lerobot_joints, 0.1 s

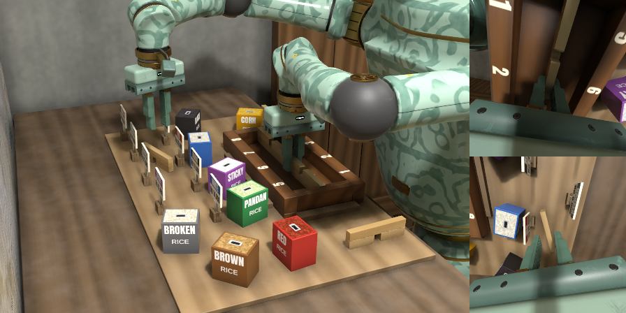R joints 118 31 -102 76 -113 108 -99, 623 -219 114, 0 0 -100, 95 31 0, 24. L joints 104 3 -92 107 122 -106 47, 389 -71 42, 0 -1 -100, 100 -1 0, 11. Torso joints 208. Base. Camera 865 855 541, -32 -85 -42, -93 36 -1
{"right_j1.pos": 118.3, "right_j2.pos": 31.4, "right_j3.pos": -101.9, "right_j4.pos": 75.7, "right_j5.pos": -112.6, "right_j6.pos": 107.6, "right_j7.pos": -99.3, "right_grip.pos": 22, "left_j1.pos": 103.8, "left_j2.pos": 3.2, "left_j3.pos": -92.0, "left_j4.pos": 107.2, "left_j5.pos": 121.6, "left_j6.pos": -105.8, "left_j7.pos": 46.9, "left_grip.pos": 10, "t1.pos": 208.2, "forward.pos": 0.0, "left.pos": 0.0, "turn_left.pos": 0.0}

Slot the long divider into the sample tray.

{"right_j1.pos": 118.3, "right_j2.pos": 31.4, "right_j3.pos": -101.9, "right_j4.pos": 75.7, "right_j5.pos": -112.6, "right_j6.pos": 107.6, "right_j7.pos": -99.3, "right_grip.pos": 22, "left_j1.pos": 103.1, "left_j2.pos": 3.3, "left_j3.pos": -92.4, "left_j4.pos": 107.2, "left_j5.pos": 120.6, "left_j6.pos": -105.4, "left_j7.pos": 46.7, "left_grip.pos": 0, "t1.pos": 208.3, "forward.pos": 0.0, "left.pos": 0.0, "turn_left.pos": 0.0}
